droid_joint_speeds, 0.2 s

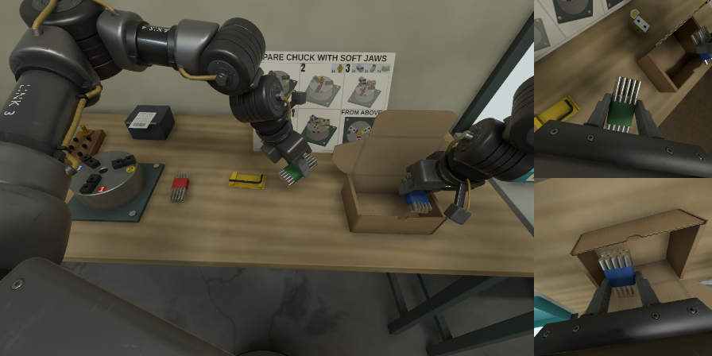R joints 104 29 -99 109 -72 -10 150, 579 -153 110, 38 13 -92, -34 94 0, 41. L joints 107 32 -99 118 -62 -4 145, 527 111 137, 29 -34 -89, -55 -82 14, 41. Torso joints 673. Base. Head 22 47. Camera 125 30 529, 63 25 -73, 37 -93 0

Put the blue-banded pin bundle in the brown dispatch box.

[-0.22, -0.10, -0.08, -0.33, 0.11, -0.04, -0.27, 0.99, 0.00, 0.00, 0.00, -0.01, 0.00, 0.00, -0.01, 0.71, 0.000, 0.000, 0.000, 0.00, 0.00, 0.00]
